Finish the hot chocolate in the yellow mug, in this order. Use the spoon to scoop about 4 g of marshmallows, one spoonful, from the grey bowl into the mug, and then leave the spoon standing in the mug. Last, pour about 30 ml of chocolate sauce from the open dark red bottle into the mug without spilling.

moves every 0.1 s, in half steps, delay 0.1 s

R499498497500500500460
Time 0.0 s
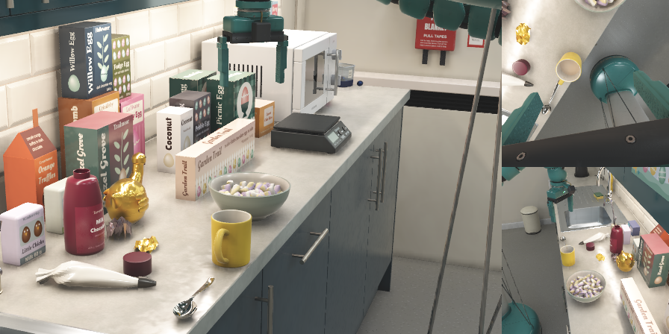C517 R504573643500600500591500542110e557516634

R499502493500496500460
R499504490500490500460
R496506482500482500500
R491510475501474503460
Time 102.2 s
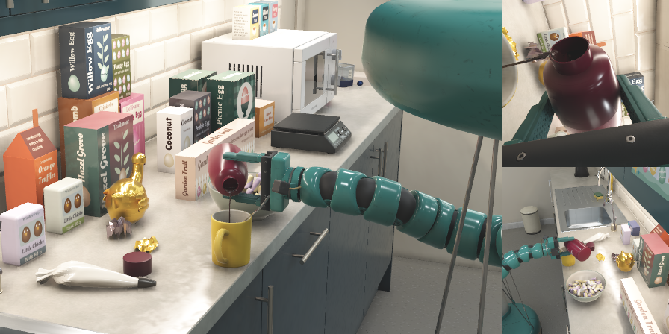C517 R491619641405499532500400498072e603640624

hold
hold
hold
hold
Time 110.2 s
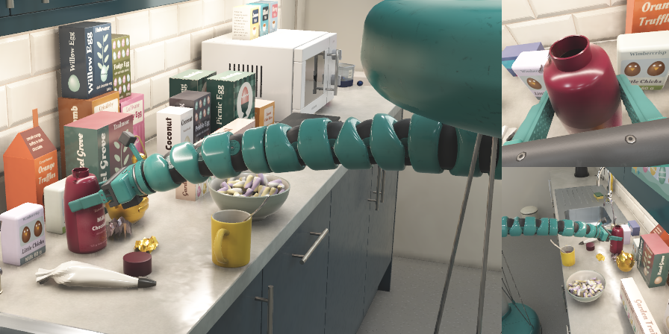C517 R418633636410539518518497598072e528595609

hold
hold
hold
hold
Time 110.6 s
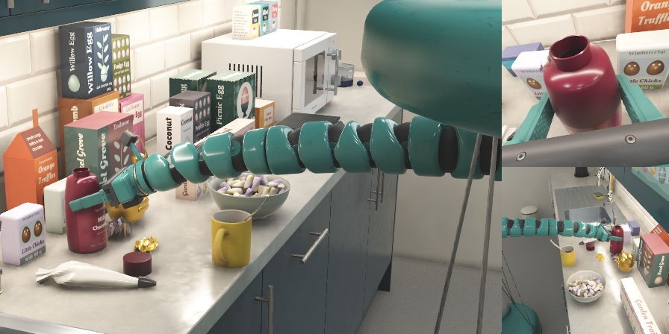C517 R418633637410539518518498598072e528596608

hold
hold
hold
hold
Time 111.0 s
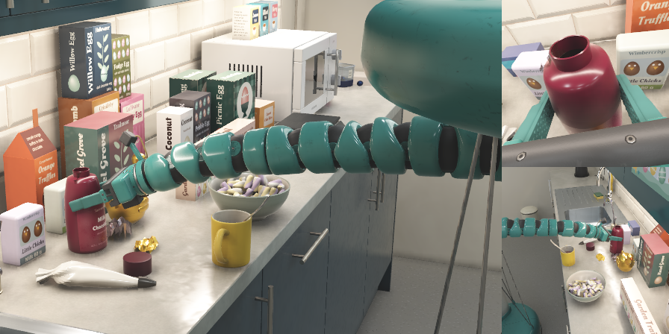C517 R418633637410539518518498598072e528596608

hold
hold
hold
hold
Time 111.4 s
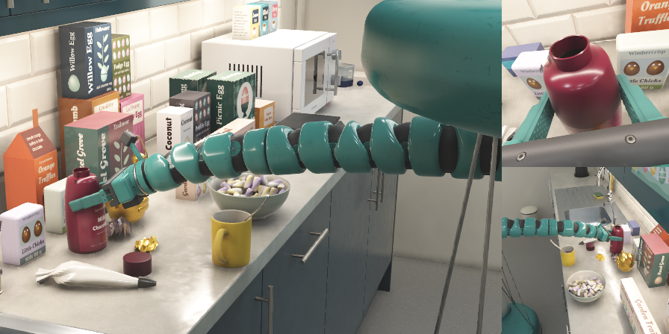C517 R418633637410539518518498598072e528596608

hold
hold
hold
hold
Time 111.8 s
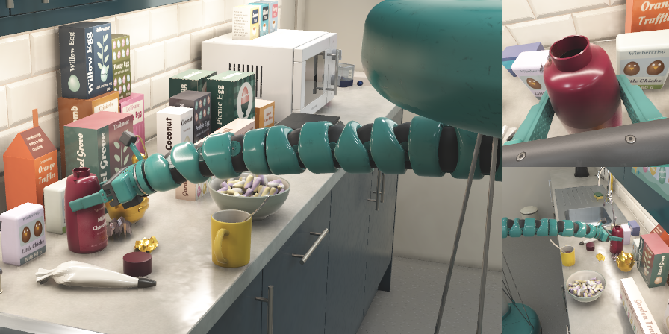C517 R418633637410539518518498598072e528596608

hold
hold
hold
hold
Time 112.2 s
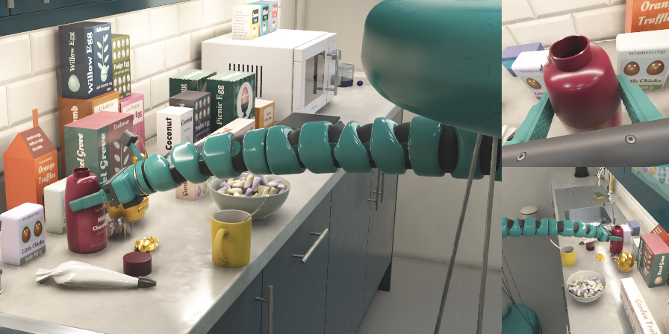C517 R418633637410539518518498598072e528596608

hold
hold
hold
hold
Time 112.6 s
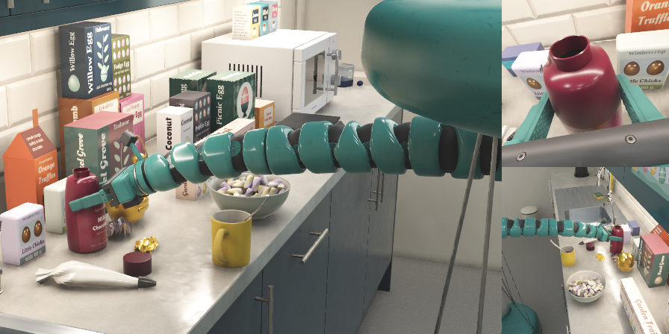C517 R418633637410539518518498598072e528596608

hold
hold
hold
hold
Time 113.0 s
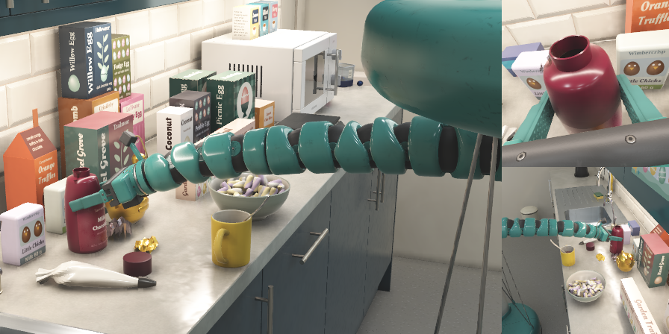C517 R418633637410539518518498598072e528596608

hold
hold
hold
hold
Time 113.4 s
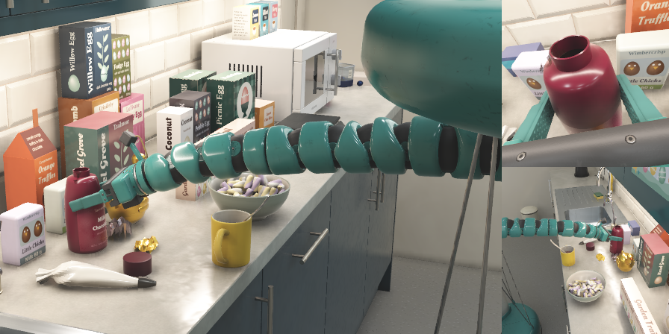C517 R418633637410539518518498598072e528596608

hold
hold
hold
hold
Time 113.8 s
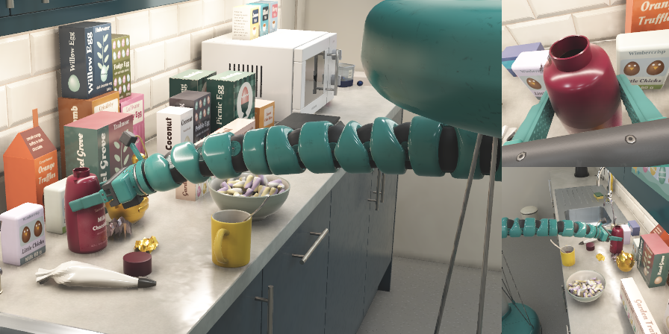C517 R418633637410539518518498598072e528596608

hold
hold
hold
hold
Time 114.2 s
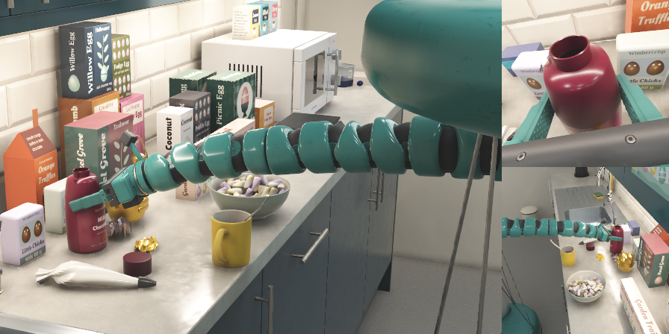C517 R418633637410539518518498598072e528596608

hold
hold
hold
hold
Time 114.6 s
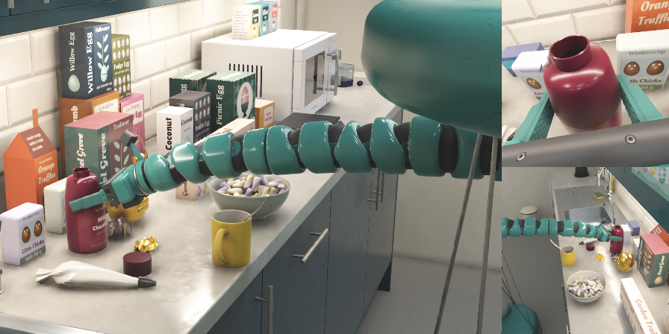C517 R418633637410539518518498598072e528596608

hold
hold
hold
hold
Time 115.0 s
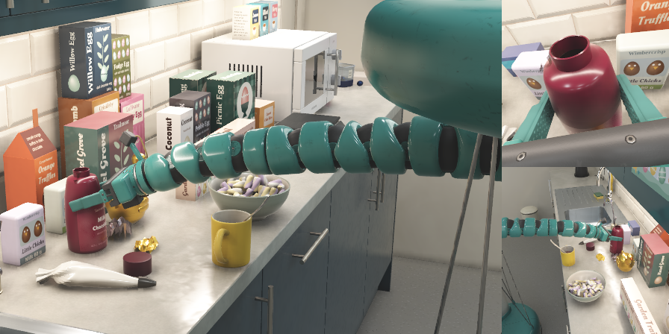C517 R418633637410539518518498598072e528596608

hold
hold
hold
hold
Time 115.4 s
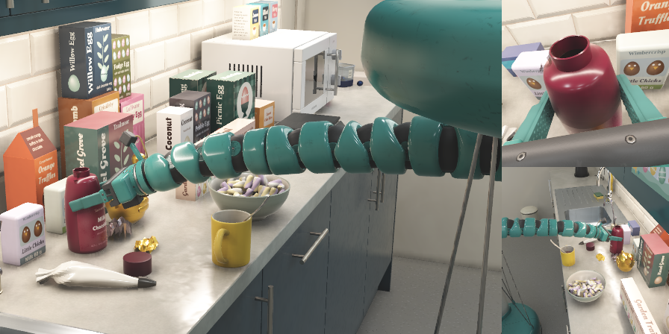C517 R418633637410539518518498598072e528596608

hold
hold
hold
hold
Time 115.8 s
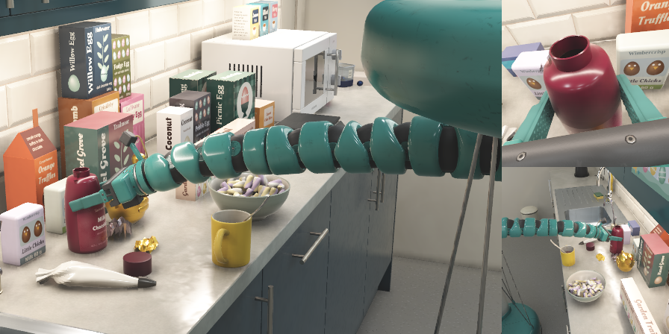C517 R418633637410539518518498598072e528596608

hold
hold
hold
hold
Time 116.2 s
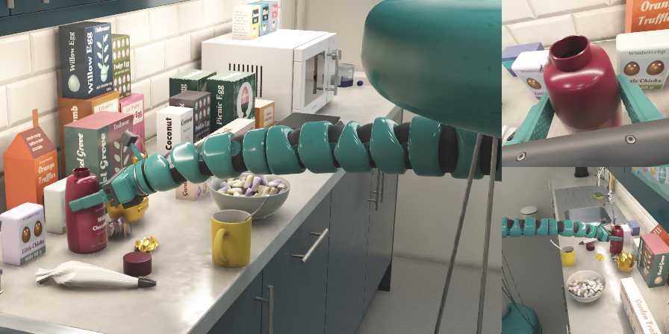C517 R418633637410539518518498598072e528596608

hold
hold
hold
hold
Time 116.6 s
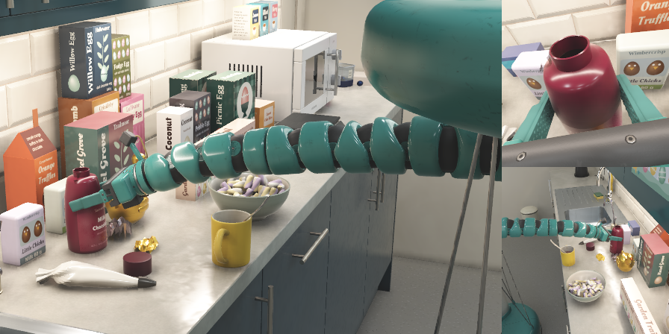C517 R418633637410539518518498598072e528596608

hold
hold
hold
hold
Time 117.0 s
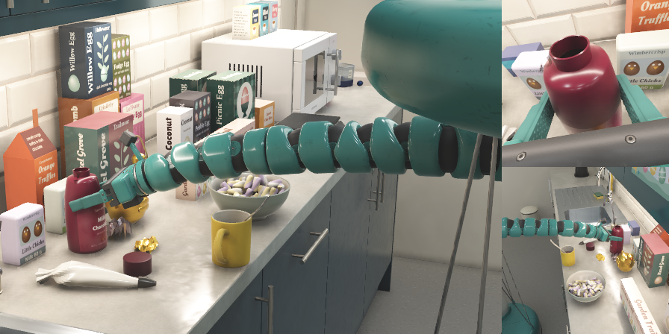C517 R418633637410539518518498598072e528596608

hold
hold
hold
hold
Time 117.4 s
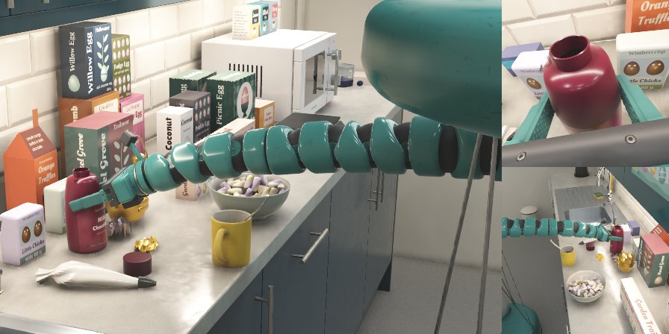C517 R418633637410539518518498598072e528596608

hold
hold
hold
hold
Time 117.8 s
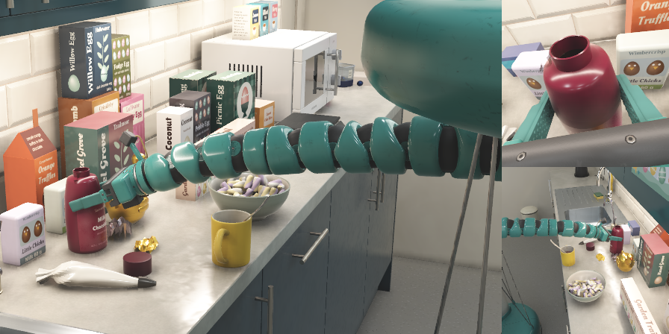C517 R418633637410539518518498598072e528596608

hold
hold
hold
hold
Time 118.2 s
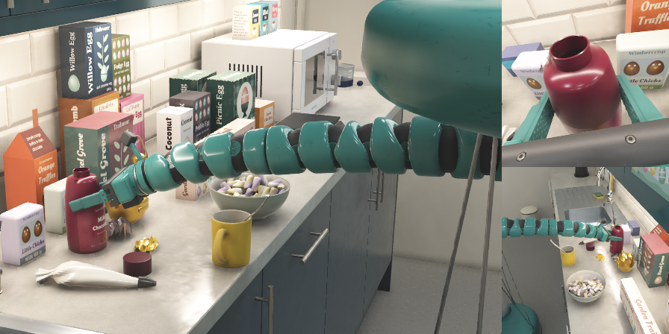C517 R418633637410539518518498598072e528596608

hold
hold
hold
hold
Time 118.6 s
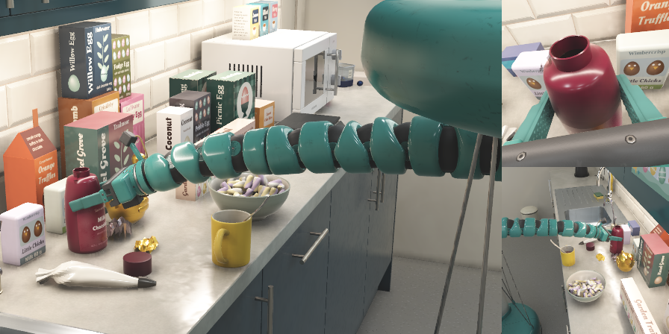C517 R418633637410539518518498598072e528596608

hold
hold
hold
hold
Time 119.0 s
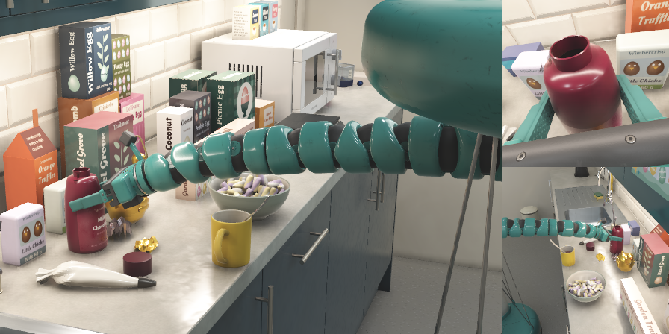C517 R418633637410539518518498598072e528596608

hold
hold
hold
hold
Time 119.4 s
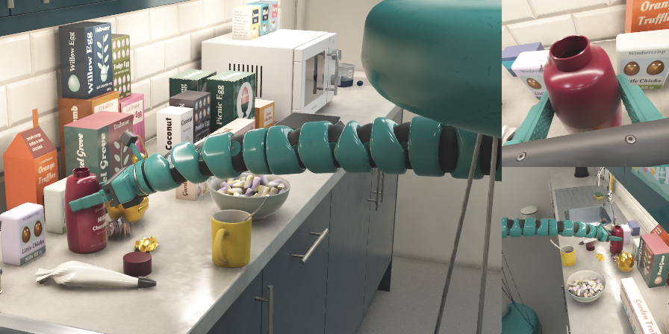C517 R418633637410539518518498598072e528596608

hold
hold
hold
hold
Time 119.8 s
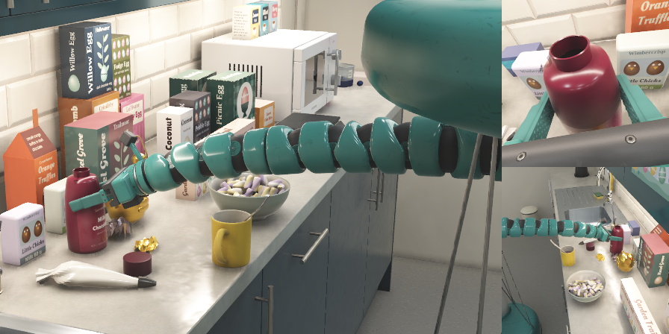C517 R418633637410539518518498598072e528596608

hold
hold
hold
hold
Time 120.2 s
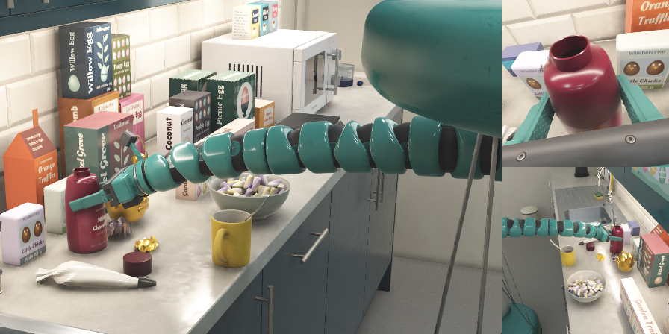C517 R418633637410539518518498598072e528596608

hold
hold
hold
R503498499500500500500
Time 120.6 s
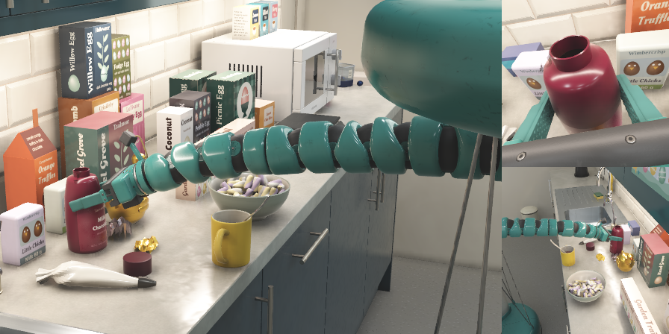C517 R418633637410539518518498598072e528596608

hold
hold
hold
R502498496500500500538
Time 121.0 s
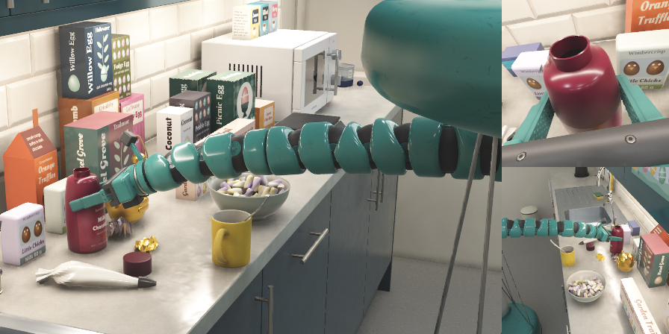C517 R418633637410539518518498598072e528596609

hold
hold
hold
hold
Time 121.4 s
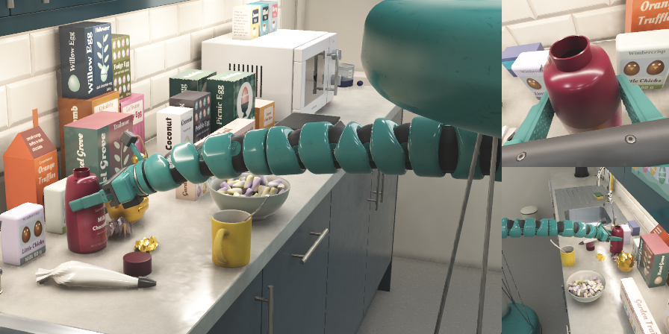C517 R418633637410539518518498598089e528596608

hold
R504494497
R502480496
R503464495e504516484
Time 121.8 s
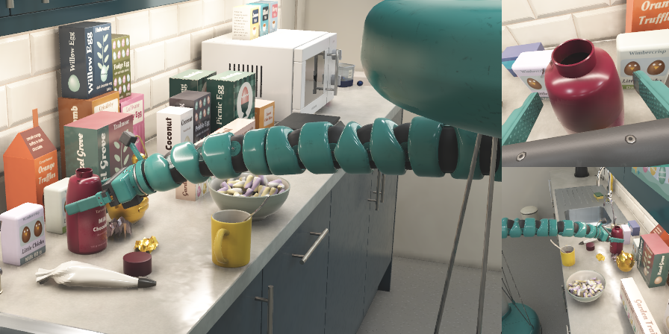C517 R418632636410539517518498598110e528597607

R509448496500502500500e504514484
R513434498
R518422496
R523408496
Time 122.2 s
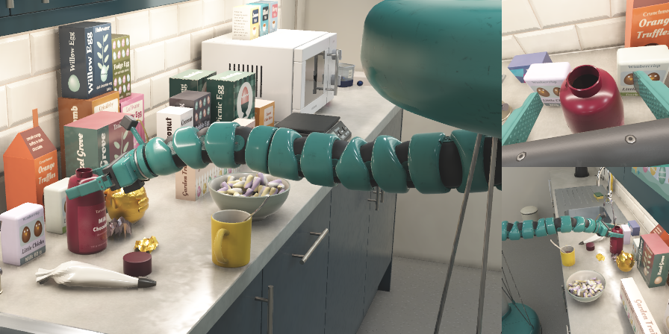C517 R420621636410539518519498598110e530598604

R532406492
R542412491
R551426489
R554438489
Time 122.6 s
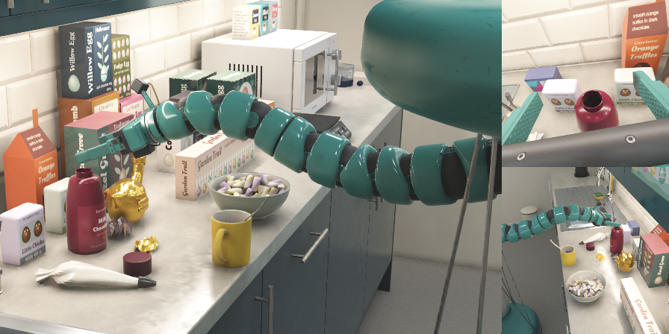C517 R427602635410539518519498598110e535597605

R542456491
R525476496
R510490499
R503496499
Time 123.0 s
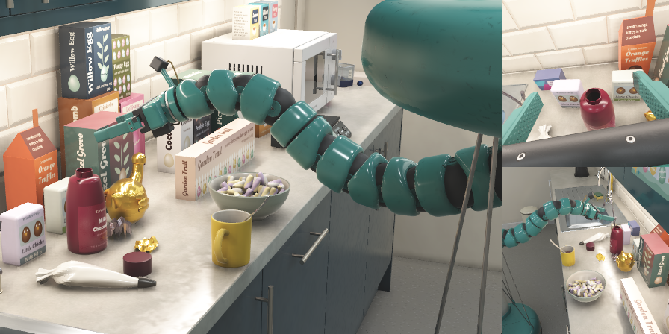C517 R435595633410539518519498598110e538598606

hold
hold
hold
hold
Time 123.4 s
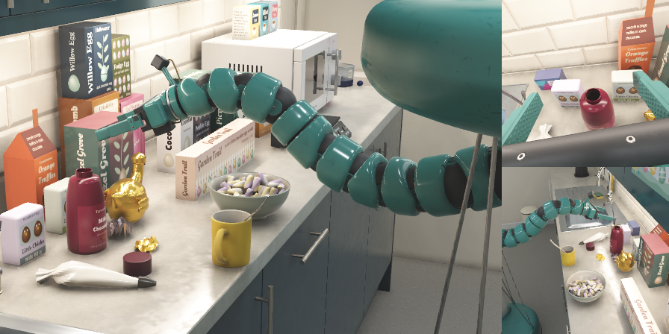C517 R435595633410539518519498598110e538598606

hold
R504498497
hold
hold
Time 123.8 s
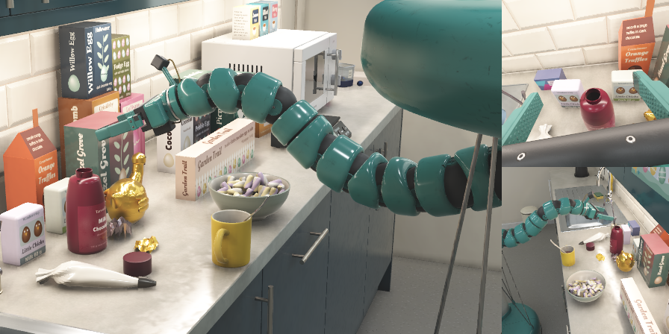C517 R435595633410539518519498598110e538598606

hold
hold
hold
hold
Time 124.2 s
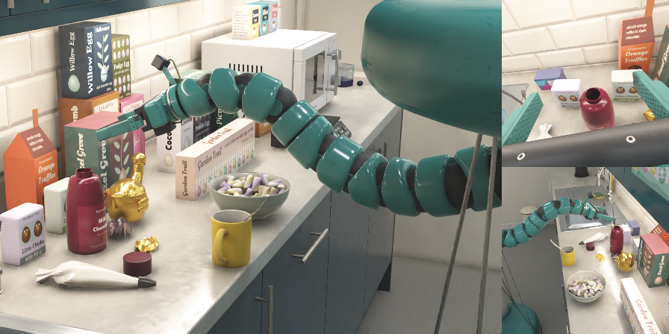C517 R435594633410539518519499598110e538598606

hold
hold
hold
hold
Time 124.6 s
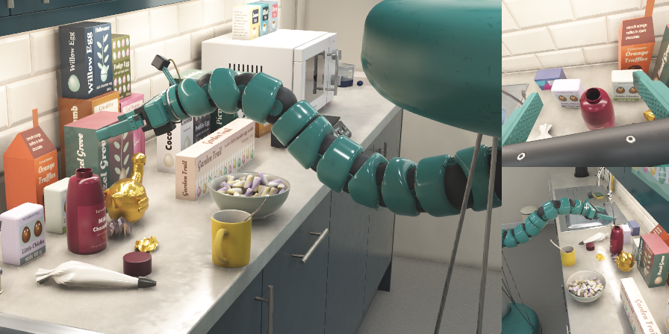C517 R435595633410539518519499598110e538598606

hold
hold
hold
hold
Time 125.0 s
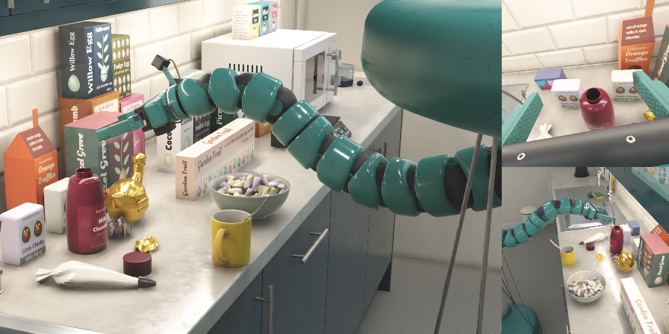C517 R435595633410539518519499598110e538598606

hold
hold
hold
hold
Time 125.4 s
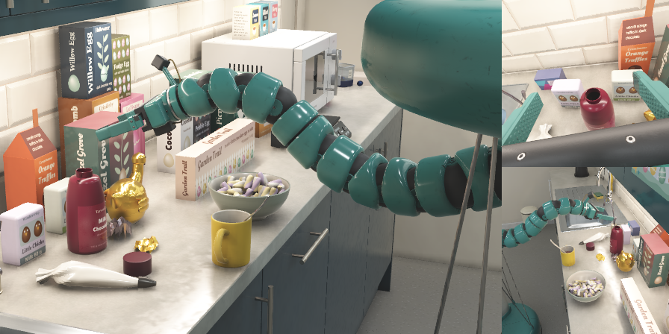C517 R435595633410539518519499598110e538598606

hold
hold
hold
hold
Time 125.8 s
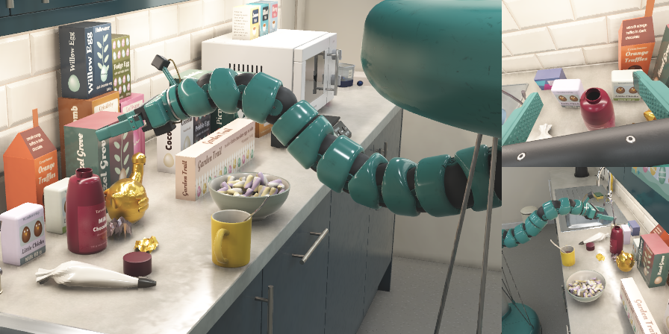C517 R435594633410539518519499598110e538598606

hold
hold
hold
hold
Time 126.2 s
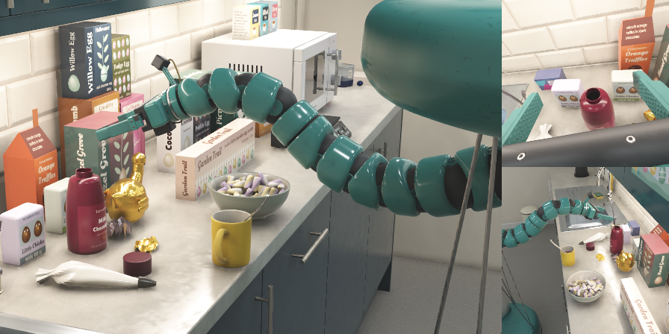C517 R435594633410539518519499598110e538598606

hold
hold
hold
hold
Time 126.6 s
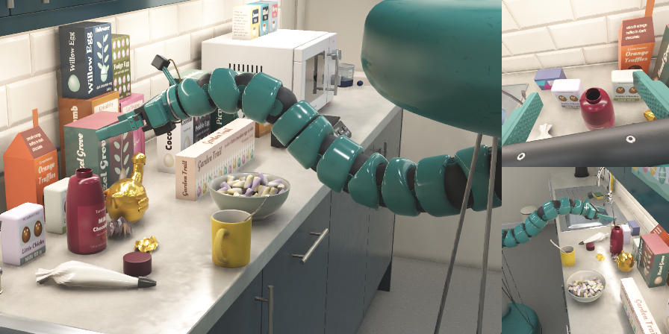C517 R435595633410539518519499598110e538598606

hold
hold
hold
hold
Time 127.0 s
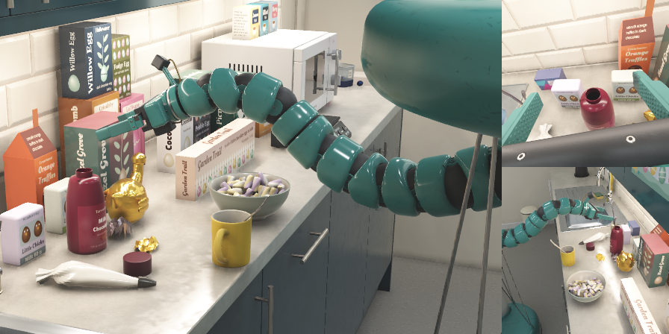C517 R435594633410539518519499598110e538598606

done
